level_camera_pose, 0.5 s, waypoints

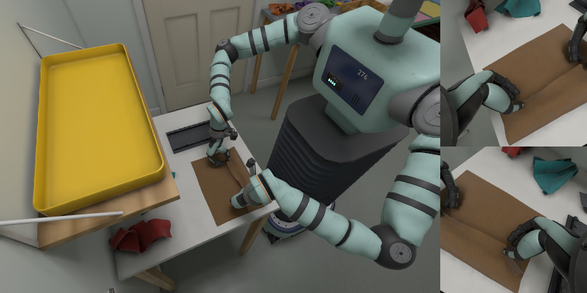R 35 686 442, 55 82 -11, -81 50 -31, 13, tips 13 26 105, 18 52 105, 4 52 105. L 97 686 303, 29 82 49, 77 -50 39, 14, tips 13 -26 105, 18 -54 106, 4 -52 105. Base. Camera 709, 2 80 59, 100 -3 0
R509672360555582489419550469013t500500500i500500500m500500500 L524672326529582549577450539014t500500500i500500500m500500500 B500500500

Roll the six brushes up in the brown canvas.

R507671359555583489419550469014t500499500 L522671325528582549577450539014i500501500m500499500
